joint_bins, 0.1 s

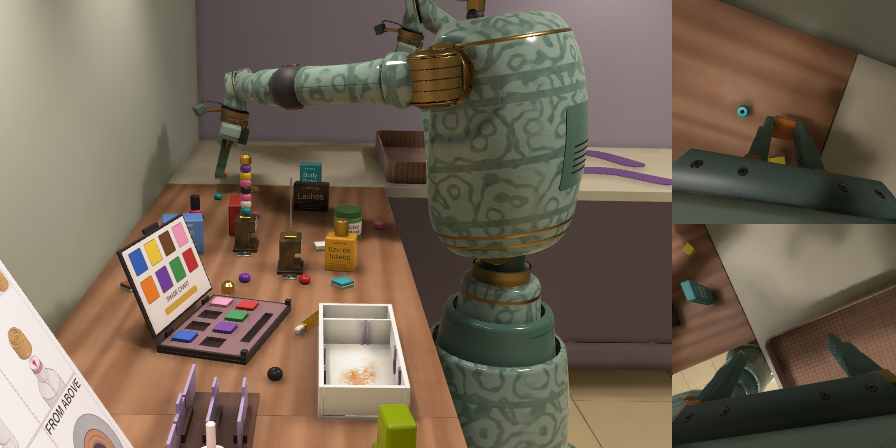R joints 84 68 -46 133 141 -131 90, 409 -280 239, 25 9 -97, 34 -94 0, 110. L joints 94 4 -90 43 100 -96 105, 685 105 58, 21 14 -97, 57 -82 0, 28. Torso joints 256. Base. Camera -485 1662 499, 46 -84 -28, -88 -48 2

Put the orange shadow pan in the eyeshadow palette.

128 128 128 128 128 128 128 255 135 137 129 144 136 117 137 53 128 128 128 128
